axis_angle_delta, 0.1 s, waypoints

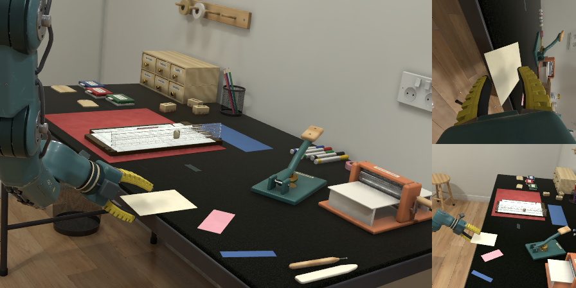R 318 150 8, 86 0 -50, 50 0 86, 55. Base. Camera -316 -891 533, 59 75 -30, 80 -59 12

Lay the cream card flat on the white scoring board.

position: 0.2 0.3 1.4; rotation: 0.05 -0.05 -1.00 3.3; gripper: 0.0
